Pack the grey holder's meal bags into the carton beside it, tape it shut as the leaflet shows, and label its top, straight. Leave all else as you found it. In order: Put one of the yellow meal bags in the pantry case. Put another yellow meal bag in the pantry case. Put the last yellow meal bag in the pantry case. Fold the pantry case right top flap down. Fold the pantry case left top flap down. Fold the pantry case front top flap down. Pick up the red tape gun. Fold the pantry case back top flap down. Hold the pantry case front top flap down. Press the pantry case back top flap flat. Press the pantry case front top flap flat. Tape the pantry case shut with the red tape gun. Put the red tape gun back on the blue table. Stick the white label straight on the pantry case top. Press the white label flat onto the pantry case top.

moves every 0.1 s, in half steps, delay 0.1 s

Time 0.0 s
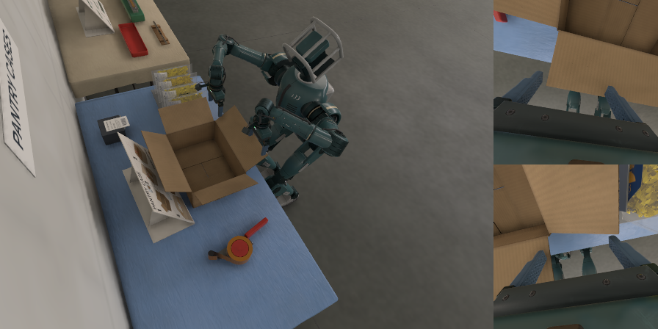C554 R486766527499600500455500589110e493722602 L537747458500600500455500589110e605705430

hold
R500496500 L500496500
R500486500e500486500 L500486500e500484500
R500470500e500468500 L500470500e500468500
R500458500e500458500 L500456500e500458500
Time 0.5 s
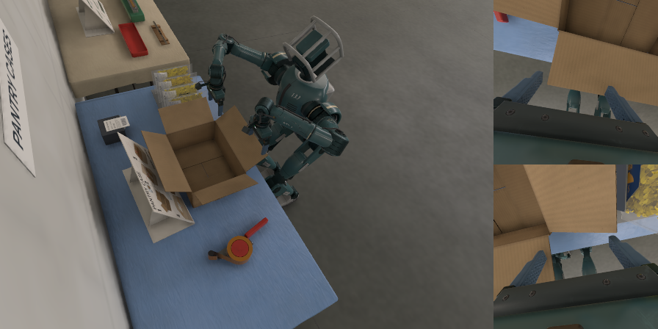C554 R486763527499600500455500589110e493721602 L537745458500600500455500589110e605704430

R500448500e501454498 L500448500e499456502
R500448500e501454498 L500450500e499456502
R500456500e500458500 L500456500e500458500
R500460500e500460500 L500460500e500458500
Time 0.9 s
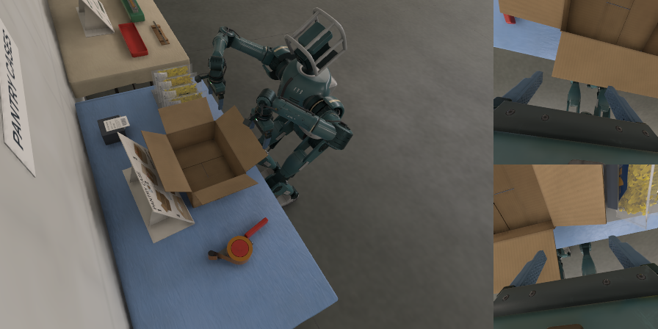C554 R486753527499600500455500589110e493711602 L537734458500600500455500589110e605695431

R500462500e500460500 L500460500e500460500
R500458500e500458500 L500458500e500460500
R500458500e500458500 L500460500e500460500
R500460500e500460500 L500462500e500460500
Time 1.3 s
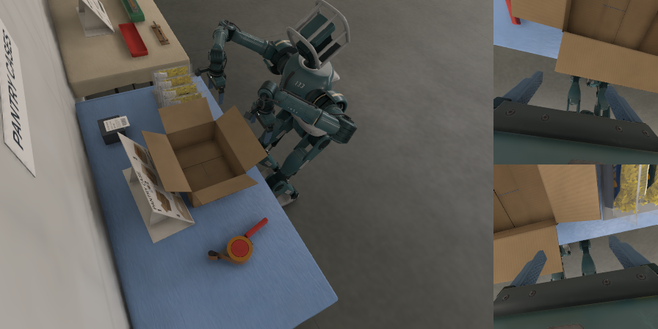C554 R486744527499600500455500589110e493702602 L537725458500600500455500589110e605686431

R500464500e500462500 L500464500e500460500
R500466500e499462502 L500464500e501460498
R500476500e499468502 L500474500e499466497
R500488500
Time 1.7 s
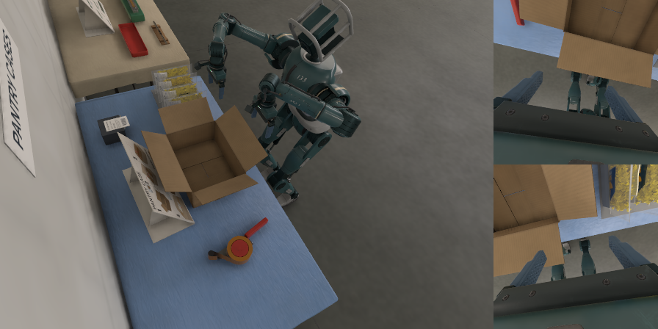C554 R486736527499600500455500589110e493693602 L537717458500600500455500589110e605677430

L500500500
hold
R500498500
hold
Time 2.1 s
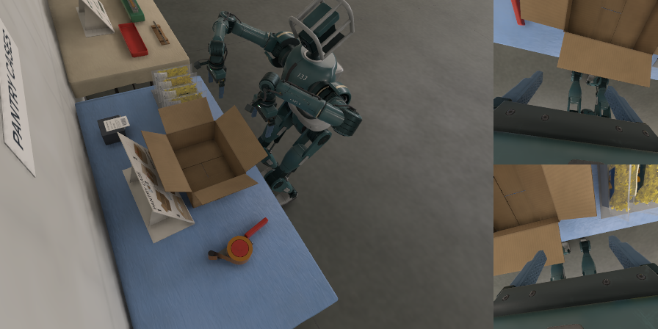C554 R486735527499600500455500589110e493691602 L537717458500600500455500589110e605675430

R502498497497502498460 L503500495501500503500
R511494479484510488460 L519506465503498511500
R519490458470518476460 L537514433503498521500
R523480448461522471462 L547518416503498525500
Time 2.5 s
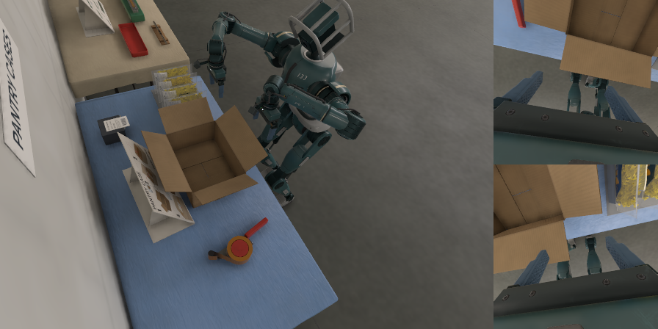C554 R488735524505600492460509591096e492692602 L540718453494600501454496589110e609677428

R521472447461524468500 L548518415504498528500
R516466451462524469500 L546516418504498528500e602572484
R511460453464526468500 L544514422503496525500
R506454457464526468500 L528510451502498515500
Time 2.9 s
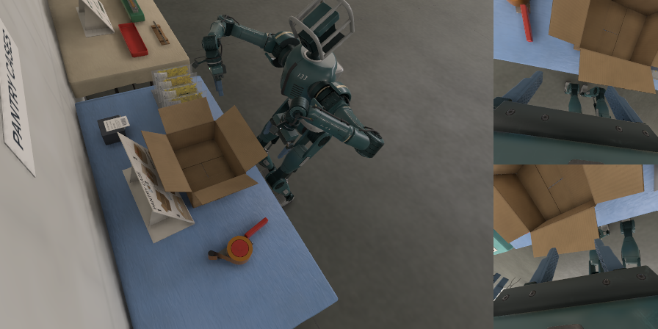C554 R492728513524590463482542589062e491698606 L550722435473596503455485588110e632693422

R499448460465526466500
R492444464466526467500 L497500501498500499500
R487440468467526465500 L499498502
R484436473467528465500e502514520
